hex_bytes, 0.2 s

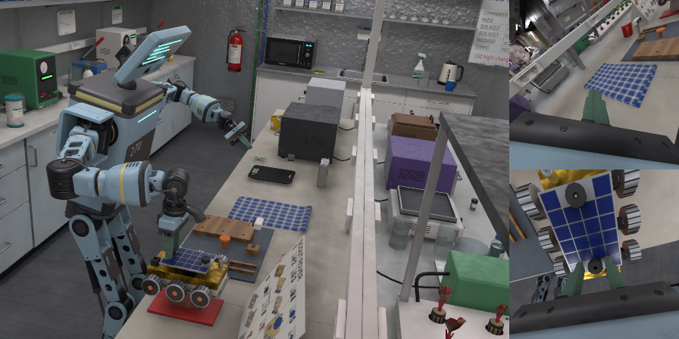R -169 766 1254, -2 100 -1, -25 -1 -97, 37. L 41 742 2150, 59 31 -74, -71 64 -29, 0. Base. Camera 953, 3 37 93, 100 -9 0

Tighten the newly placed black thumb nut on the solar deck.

8027FE8017FC7F73F7A9A800800800800800800FFC800800800
